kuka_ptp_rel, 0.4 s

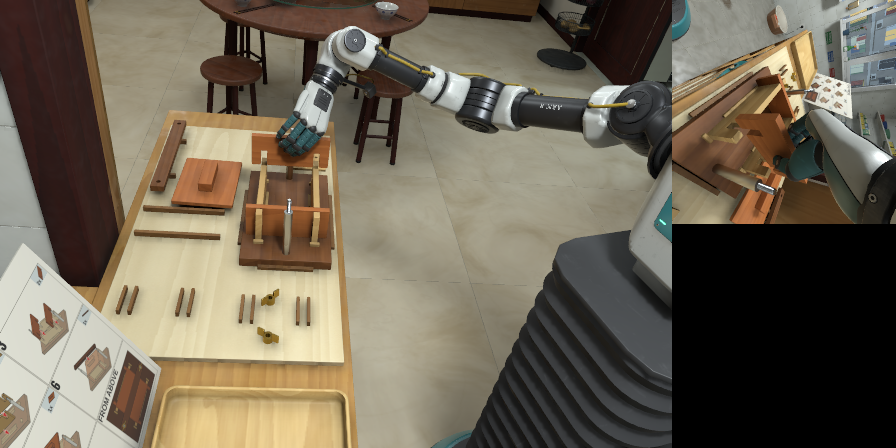R joints 31 62 73 91 -84 -102, 499 -561 151, 52 -16 -84, 19 98 -6, 8, tips 15 34 124, 21 57 125, 4 56 125, -12 55 122, -28 53 109. Torso joints 393. Base. Camera 776 415 777, -29 -72 -63, -95 30 10

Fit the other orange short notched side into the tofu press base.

PTP_REL {A1 -2.24, A2 -1.67, A3 -1.82, A4 -0.60, A5 2.35, A6 -2.96}
GRIP(0.0)
